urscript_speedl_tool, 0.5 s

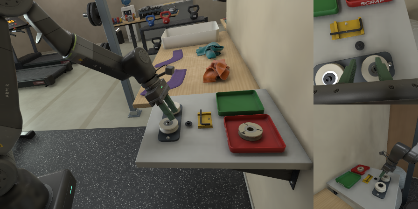R -17 401 575, 40 90 -19, -28 -8 -96, 42. Camera 467, -10 52 85, 98 19 0

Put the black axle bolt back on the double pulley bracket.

speedl(in_tool([0.065, -0.017, 0.058, 0.23, -0.66, -0.53]), a=5)
rq_move(177)
